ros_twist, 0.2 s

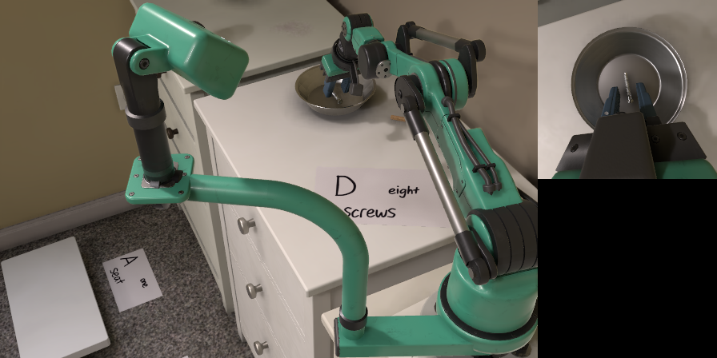R 535 139 30, 40 15 -90, 35 -94 0, 24. Camera -456 204 709, 74 5 -67, 2 -100 -6

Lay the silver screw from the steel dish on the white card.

twist: {linear: {x: 0.014, y: 0.006, z: -0.034}, angular: {x: 0.00, y: 0.00, z: 0.00}}
gripper: {position: 0.024}
